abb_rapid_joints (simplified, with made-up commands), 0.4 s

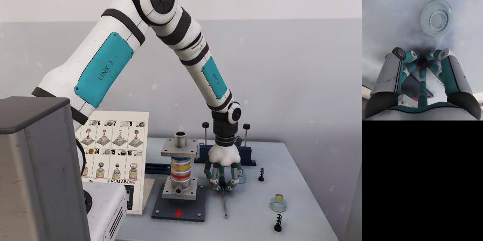R joints 40 36 106 0 38 137, 462 -332 18, 0 0 -100, -100 -6 0, 34, tips 0 -25 147, 23 -7 147, 14 20 146, -14 20 146, -23 -8 147. Torso joints 688. Base. Camera -326 -287 520, 94 11 -34, 11 -99 -1
MoveAbsJ [39.7,36.5,105.7,0.2,37.6,136.5], v10, fine, tool0;
g_MoveTo 33.6;
Set_thumb [0.0,-24.9,146.7];
Set_index [23.3,-7.3,146.7];
Set_middle [14.2,20.4,146.2];
Set_ring [-14.3,20.2,146.4];
Set_little [-23.4,-7.6,146.5];
Set_torso [688.3];
Set_base [0.0,0.0,0.0];

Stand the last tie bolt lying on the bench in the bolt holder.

g_MoveTo 8.8;
Set_thumb [0.0,-10.3,146.9];
Set_index [9.5,-3.5,147.0];
Set_middle [7.2,9.7,146.4];
Set_ring [-6.8,9.1,146.6];
Set_little [-10.2,-2.9,146.7];
